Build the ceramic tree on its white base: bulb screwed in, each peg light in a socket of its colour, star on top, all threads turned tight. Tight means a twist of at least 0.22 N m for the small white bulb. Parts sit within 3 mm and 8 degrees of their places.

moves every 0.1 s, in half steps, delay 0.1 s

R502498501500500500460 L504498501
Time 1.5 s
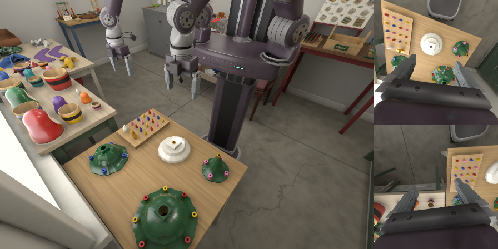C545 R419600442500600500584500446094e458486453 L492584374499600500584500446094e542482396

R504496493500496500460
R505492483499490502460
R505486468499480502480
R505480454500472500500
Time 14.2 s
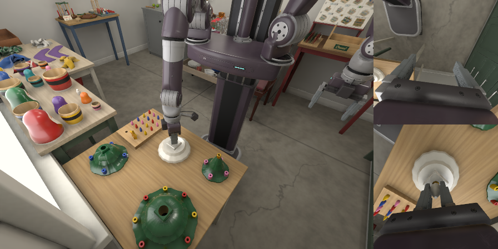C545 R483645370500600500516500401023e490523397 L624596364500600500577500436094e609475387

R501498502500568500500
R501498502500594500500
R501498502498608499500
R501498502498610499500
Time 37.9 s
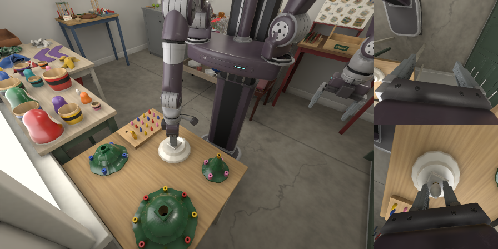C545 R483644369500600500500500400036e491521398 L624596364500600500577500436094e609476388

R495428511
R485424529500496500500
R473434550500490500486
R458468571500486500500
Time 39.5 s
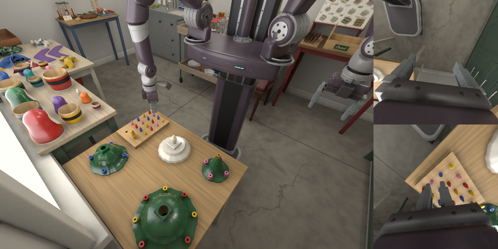C545 R453645422500600499533499406022e456519426 L624596364500600500577500436094e609476388

hold
hold
hold
hold
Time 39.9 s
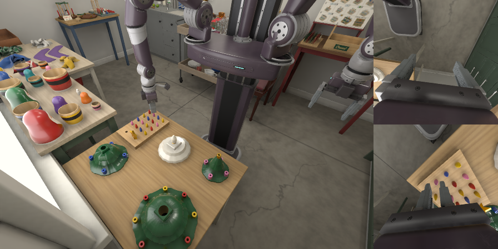C545 R452647424500600499534499406022e455519427 L624596364500600500577500436094e609476388

hold
hold
R500516500
R501534498
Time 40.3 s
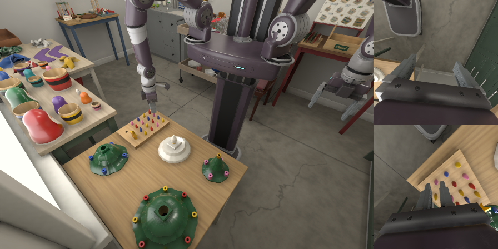C545 R452647424500600499533499406022e455519427 L624596364500600500577500436094e609476388

R500540500
R499534502499500502500
R499522502
hold
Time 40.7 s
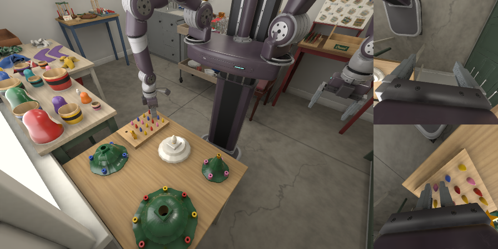C545 R452655423500600500534500406022e454528425 L624596364500600500577500436094e609476388

R502500501
R502500501500500500487
hold
R499498502
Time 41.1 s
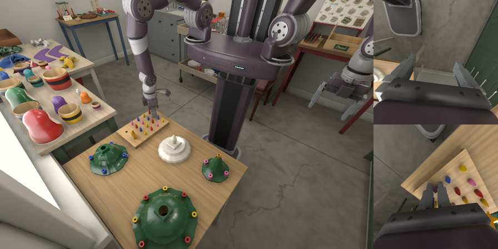C545 R452656423500600500534500406012e454528425 L624596364500600500577500436094e609476388

hold
hold
hold
R501476502
R504452499500498500500
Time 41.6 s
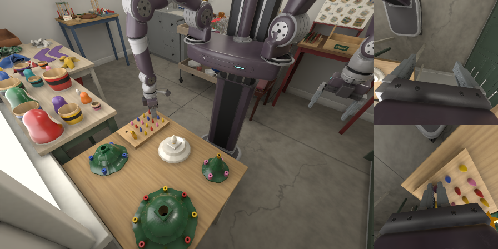C545 R452655423500600500534500406012e454528425 L624596364500600500577500436094e609476388

R522434481500494500500
R546430463500490500500
R568450445500486500500
R582478434500484500500
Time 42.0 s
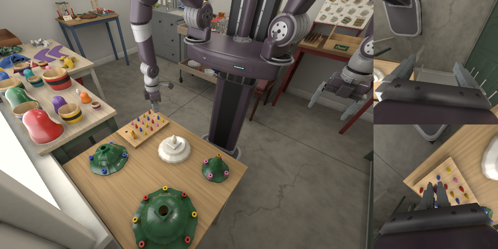C545 R461641416499600500540500408012e465514420 L624596364500600500577500436094e609476388

R588496428500482500500
R588502426501482498500e583504437
R588504428501480498500e585506445
R586502427498480499500e582506449 Le500500500
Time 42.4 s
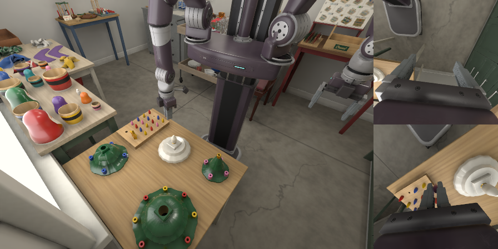C545 R479641401500600500552501415012e482514407 L624596364500600500577500436094e609475387

R581502428498482499500e576504445 Le499502504
R576500431500484500500
R568502439500486500500
R556500450498488499500
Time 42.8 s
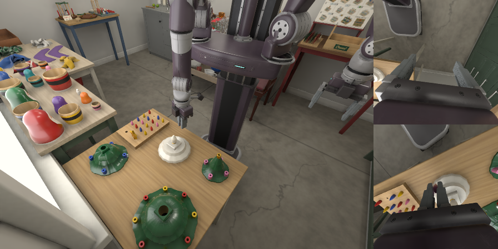C545 R496642387500600500562500421012e497515397 L624596364500600500577500436094e609476388

R548500458498490499500
R547500460500490500500
R563502449500486500500
R579504437498482499500
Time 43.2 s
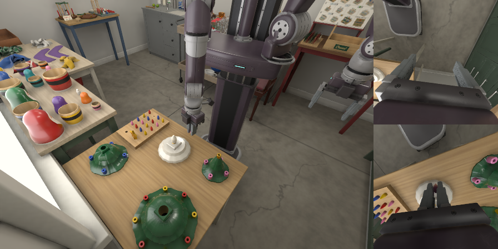C545 R507643377500600501568501427012e508517395 L624596364500600500577500436094e609475388

R587502430498482499500
R588502428500482500500
R585504429499482498500
R582508432499482498500
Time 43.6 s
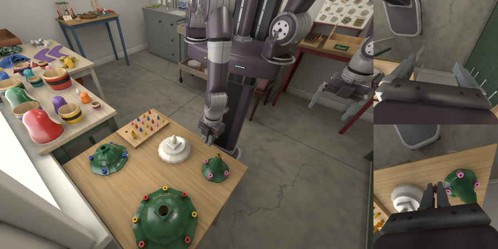C545 R526644361499600501578501437012e521524393 L625596364500600500577500436094e609475388

R565514448498486499500
R544518465498490499500
R522512483
hold
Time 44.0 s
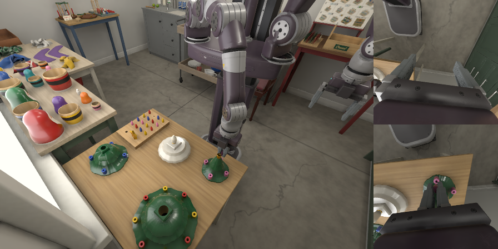C545 R536647352499600500582501443012e527532392 L624596364500600500577500436094e609475388

hold
hold
hold
hold
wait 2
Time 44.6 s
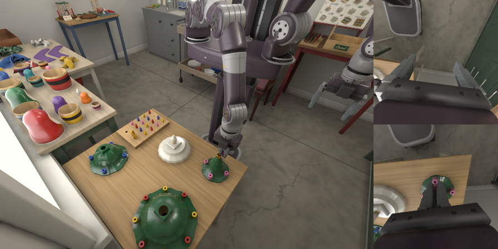C545 R536647352500600500582500443012e527532392 L624596364500600500577500436094e609475388

hold
R498502501
R498506501
R498508501
R498510501
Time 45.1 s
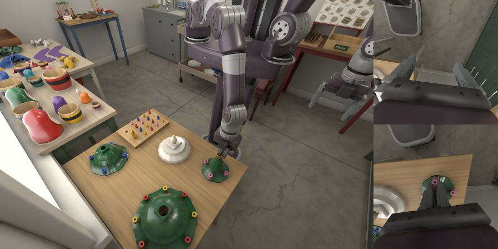C545 R536648352500600500582500443012e527534392 L624596364500600500577500436094e609475388

R497510503
R499510504
R499508502
R499508502
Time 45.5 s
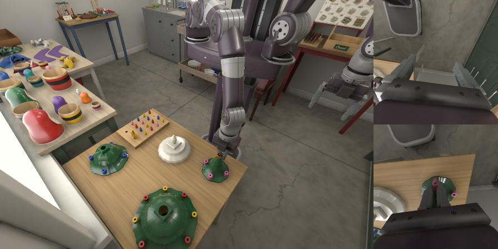C545 R535651352500600500582500443012e527536391 L624596364500600500577500436094e609475388

R499510502
R499510502
R499510502
R499508502500500500510
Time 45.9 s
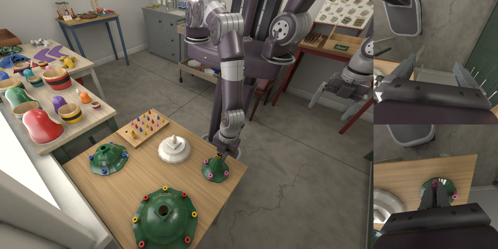C545 R535653352500600500582500443012e527538391 L624596364500600500577500436094e609475388

hold
hold
hold
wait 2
R499478502
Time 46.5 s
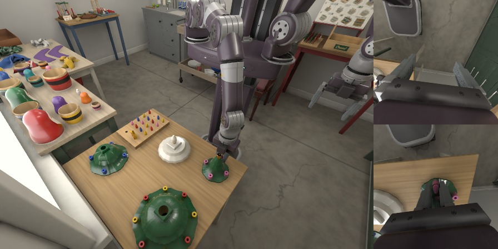C545 R535654352499600500582501443022e527539391 L624596364500600500577500436094e609475388

R499454504
R488430511
R474418524
R453424540
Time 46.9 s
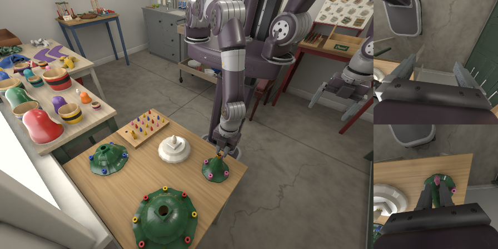C545 R533641354500600500582500443022e525525393 L624596364500600500577500436094e609475388

R434438556
R422454567500502500500
R417466570
R417472570502502501500
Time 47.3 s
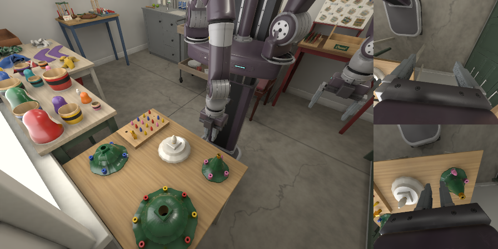C545 R518630367500600499582499442022e515509397 L624596364500600500577500436094e609475388

R417472572
R417472572502502501500
R417472572502502501500
R419474577502502501500
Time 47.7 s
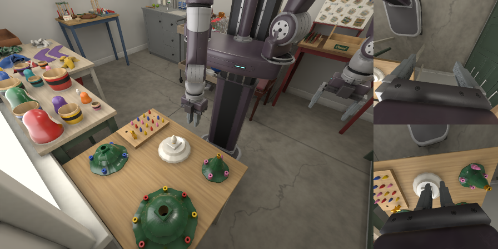C545 R500624381501600499581499441022e502500404 L624596364500600500577500436094e609476388

R421474579502502501500
R425472580501502502500
R428472583501502502500
R431472586502502501500
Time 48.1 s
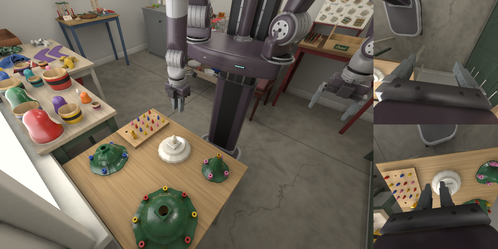C545 R486619396500600499580499440022e492495410 L624596364500600500577500436094e609476388

R435472587502502501500
R438472590
R442472593502502501500
R443472594
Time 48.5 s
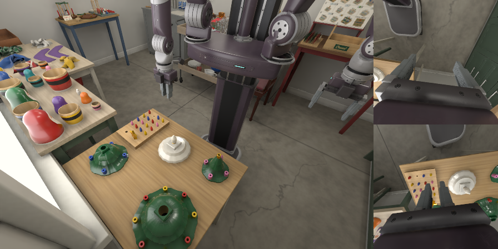C545 R471613417500600500579500439022e478486426 L624596364500600500577500436094e609476388

R447472597500502500500e466474582
R453470599500502500500e481474594 Le498502501
R454468599
R458470600501502498500
